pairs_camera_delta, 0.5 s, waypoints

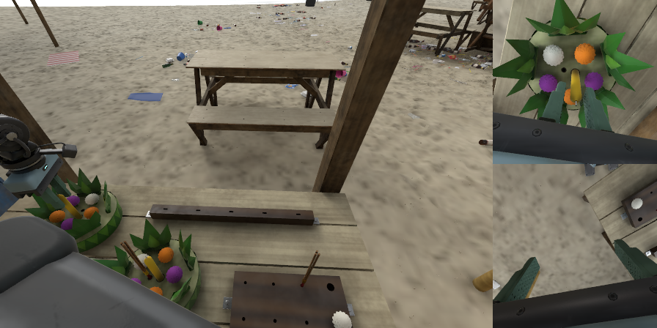R 398 160 171, 0 74 67, -92 -26 28, 110. L -479 90 555, 1 73 68, 18 67 -72, 27. Base. Head 23 42. Camera 569, 0 -74 -67

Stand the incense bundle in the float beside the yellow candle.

R: position x=+0 y=+0 z=+0 rotation rx=-0.1 ry=+0.0 rz=+0.1 | L: position x=+8 y=-32 z=-33 rotation rx=+0.0 ry=-0.1 rz=+0.8 grip=-3 | head pan=+0.4 tilt=+0.1
